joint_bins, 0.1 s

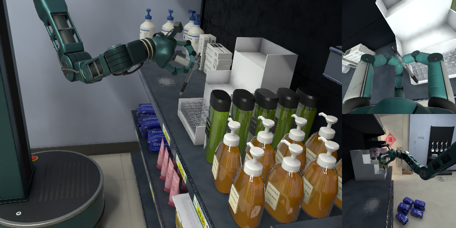R joints 62 39 80 98 -82 87, 542 -376 932, 92 6 -40, -30 -57 -77, 5, tips 0 -7 136, 15 9 136, -6 4 136. Torso joints 486. Camera 240 -1228 1216, 24 86 -45, 97 -23 7

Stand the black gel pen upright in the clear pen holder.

130 126 115 148 128 107 0 128 128 128 128 128 128 128 128 128 128
